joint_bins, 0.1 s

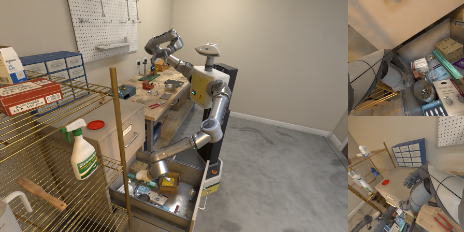R joints 106 60 -41 126 -102 99 -42, 458 -32 1307, 38 66 -64, 86 -50 -1, 49, tips 13 18 134, 25 83 136, 7 84 135, -11 84 131. L joints 56 58 -79 65 125 -30 -47, 711 397 688, -1 -9 -100, -76 65 -5, 7, tips 16 -34 134, 17 -66 135, 7 -47 80, -11 -44 71. Torso joints 670. Camera 886 1086 1578, -40 -77 -49, -90 42 6

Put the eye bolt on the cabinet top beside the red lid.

128 128 128 128 128 128 128 122 128 128 128 128 128 128 128 128 128 128 128 128 127 128 129 128 127 128 128 17 128 128 128 128 128 128 128 128 128 128 128 128 122
